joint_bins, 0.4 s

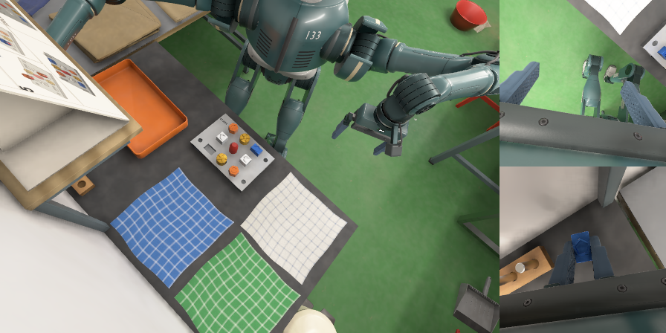R joints 105 64 -117 64 -101 60 49, 574 -599 61, 37 -34 -86, -68 -73 0, 21. L joints 150 58 -123 114 -56 97 -131, 356 270 237, 0 0 -100, 0 -100 0, 110. Torso joints 255. Base. Camera 769 13 800, -39 2 -92, -33 93 16

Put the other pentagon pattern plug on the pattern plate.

156 149 118 206 98 164 196 0 128 128 128 128 128 128 128 255 128 128 128 128
